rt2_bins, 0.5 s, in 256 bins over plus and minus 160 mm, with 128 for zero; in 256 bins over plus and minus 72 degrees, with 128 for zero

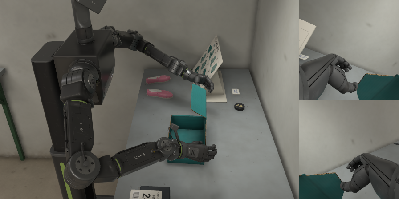R 522 -199 178, 40 81 -42, 90 -45 0, 38, tips 12 14 104, 17 65 106, 3 65 105, -10 65 102, -23 66 92. L 541 218 177, 33 -84 -42, -93 -36 0, 38, tips 13 -14 104, 18 -64 106, 4 -65 105, -11 -65 102, -23 -67 92. Base. Camera 435 -1170 990, -10 84 -53, 99 10 -5

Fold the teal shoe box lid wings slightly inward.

0 123 150 128 128 128 129 167 128 132 128 128 123 128 128 125 128 128 124 128 128 125 128 121 104 128 128 128 126 166 128 124 129 128 133 128 128 132 128 128 132 128 128 133 128 128 128 128
